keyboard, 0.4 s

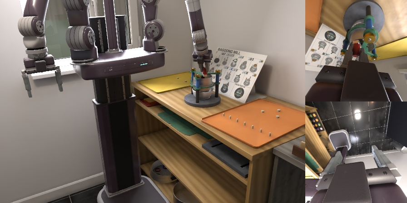R -403 274 869, 0 100 0, -88 0 -47, 94. L 277 357 1387, 23 88 42, -87 -1 49, 24. Base. Camera 572, -2 36 93, 100 5 0

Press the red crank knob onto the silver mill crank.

R> d1 L> d1 x24
